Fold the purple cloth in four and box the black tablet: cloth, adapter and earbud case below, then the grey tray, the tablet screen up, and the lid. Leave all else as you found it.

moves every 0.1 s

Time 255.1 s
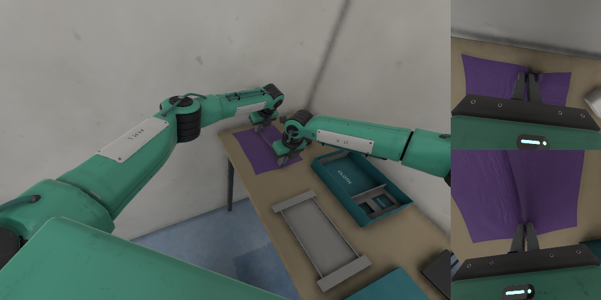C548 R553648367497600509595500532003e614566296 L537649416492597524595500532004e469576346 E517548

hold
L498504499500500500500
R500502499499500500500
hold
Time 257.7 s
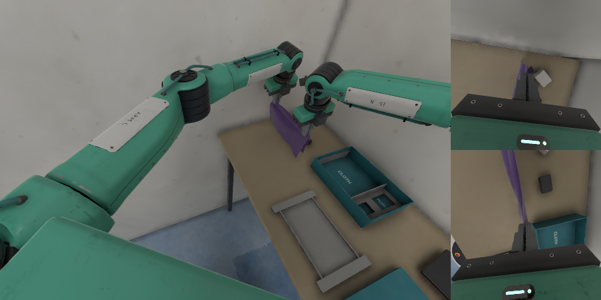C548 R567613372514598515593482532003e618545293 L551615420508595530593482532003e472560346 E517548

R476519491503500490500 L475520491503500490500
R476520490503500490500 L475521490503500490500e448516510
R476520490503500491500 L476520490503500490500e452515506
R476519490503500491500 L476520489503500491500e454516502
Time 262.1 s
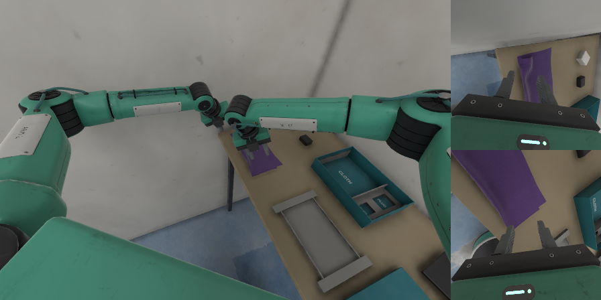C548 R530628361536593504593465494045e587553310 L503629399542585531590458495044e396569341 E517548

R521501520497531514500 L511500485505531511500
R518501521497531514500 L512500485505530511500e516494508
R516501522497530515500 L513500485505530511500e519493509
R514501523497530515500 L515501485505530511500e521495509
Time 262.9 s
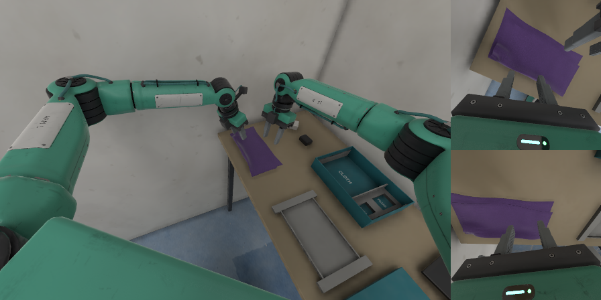C548 R542629382483597483559496419045e592566307 L515630387531595511557491418044e411564348 E517548

R502499521498524512500 L519500488503522508500
R498499517499518509500 L517500490503517506500
R496499512499512505500 L515499493502512504500
R495498505500506503500 L509499495501506502500
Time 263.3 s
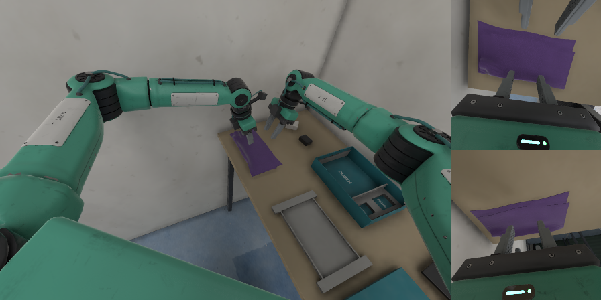C548 R542629390466593487534500406045e589569308 L522631383524597507534499406044e421562350 E517548

hold
hold
hold
hold
hold
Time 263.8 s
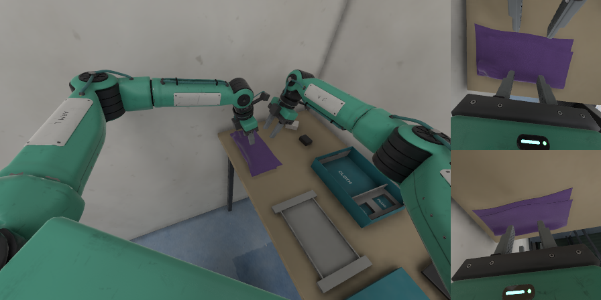C548 R541628391464593488533500405045e589570308 L523631383523597507533499405044e422562350 E517548

R498508499500499500500 L499511499500498501500
R495517499500498499500 L498524499501496501500
R493525499499497499500 L497533499501496500500
R495528499499496500500 L497533499e504515499
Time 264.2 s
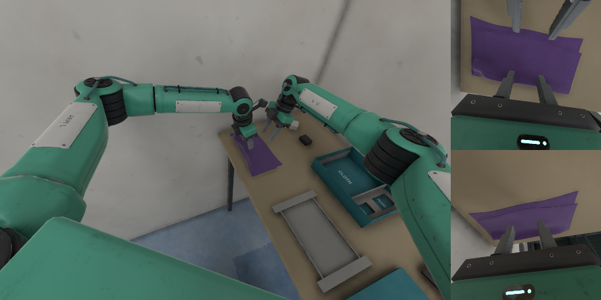C548 R539635391465593487535500406045e584573309 L522640383522597509537500407044e422567350 E517548

R496526498 L499525499500499500500
R499521498 L500515499
R501514498 L501509498
R500509498 L501507498
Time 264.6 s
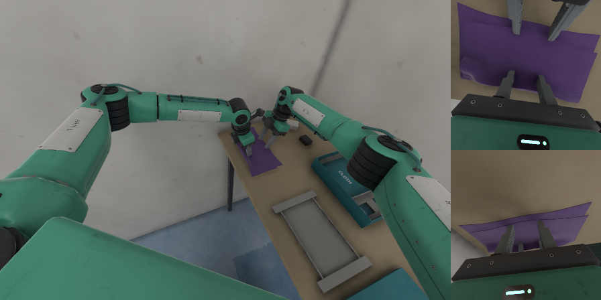C548 R539645391465593485537499407045e579578309 L521648383522597509537500407044e423570350 E517548

R500506498 L500504499
R501504498
R501502498
hold
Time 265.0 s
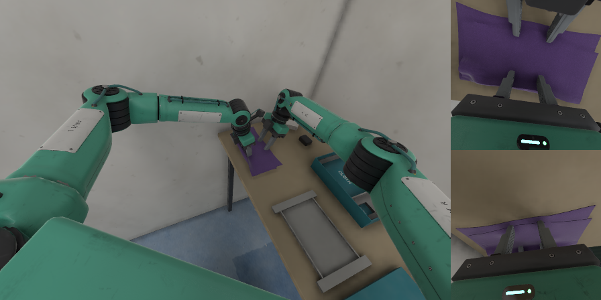C548 R538647392465593486537500407045e578579310 L522649383522597509537500407044e423571350 E517548

R501501498500500500497
R501501498500500500509
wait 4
R501502498 L500503499
L500502499
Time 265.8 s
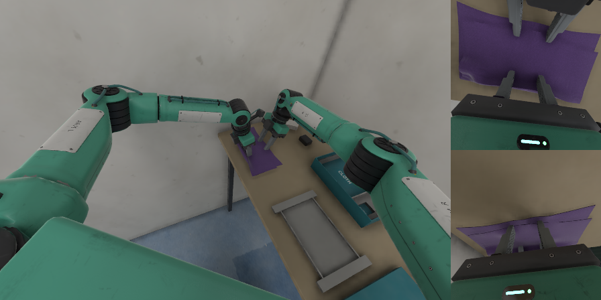C548 R539647392465593486538500407043e578579310 L522649384522597509537500407044e424571350 E517548

hold
R501502498500500499493 L500502499500500500493
hold
R501502498500500500493 L500502499500500500493
hold
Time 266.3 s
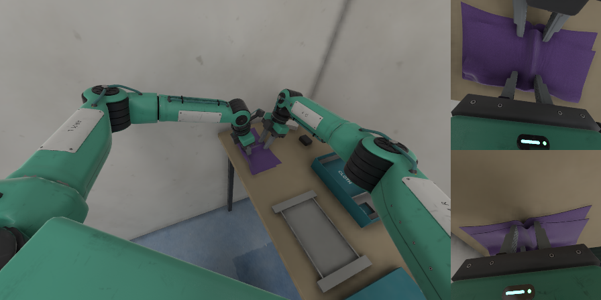C548 R539647392465593486538500407032e579579310 L522649384523597510538500407032e423571350 E517548

R501502497500501500493 L500502498500500501493
hold
R501502498499500499493 L500502499500500500493
L500502499
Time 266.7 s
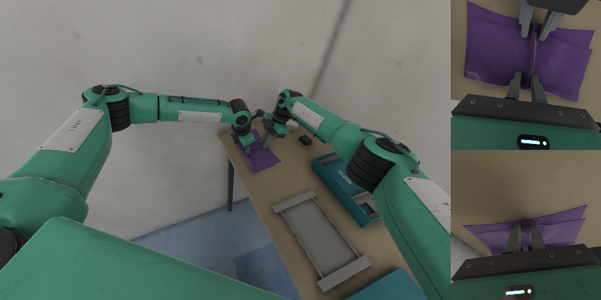C548 R538647392465593486537500407019e578579310 L522649383522597510538501407020e423571350 E517548

R500502498500500500493 L500502499500500500493
hold
R501502497500500500496 L500502499500500501495
hold
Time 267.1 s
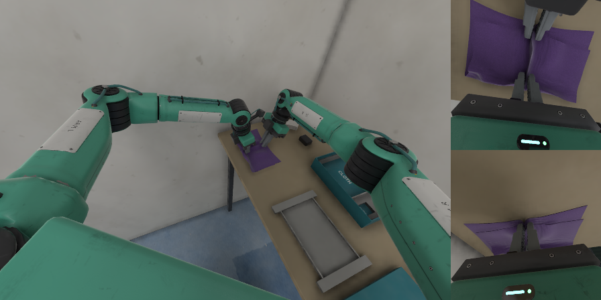C548 R538647392465593486537500407007e579579310 L522649383522597510538501407007e424571350 E517548

R501502498500500499497 L500502499500500500497
hold
L500502499500500500497
R501502498500500500500
